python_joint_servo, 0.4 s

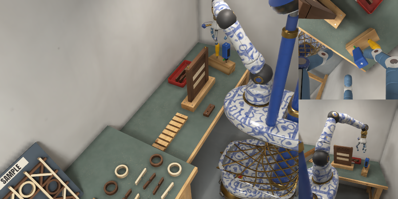R joints -5 34 -61 93 29 71 21, 428 -290 313, -2 -3 -100, 14 -99 2, 70, tips 0 -43 147, 37 21 146, -37 21 147. Torso joints 536. Base. Camera -239 1207 1395, 49 -53 -69, -82 -55 -15
arm.servo_j([-0.092, 0.595, -1.067, 1.620, 0.514, 1.239, 0.360])
arm.gripper.move(0.070)
arm.move_thumb(0.000, -0.043, 0.147)
arm.move_index(0.037, 0.021, 0.146)
arm.move_middle(-0.037, 0.021, 0.147)
torso.move(0.536)
base.move(0.000, 0.000, 0.000)

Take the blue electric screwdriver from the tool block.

arm.servo_j([0.012, 0.705, -1.100, 1.582, 0.633, 1.253, 0.655])
arm.gripper.move(0.072)
arm.move_thumb(0.000, -0.044, 0.147)
arm.move_index(0.038, 0.022, 0.146)
arm.move_middle(-0.038, 0.022, 0.147)
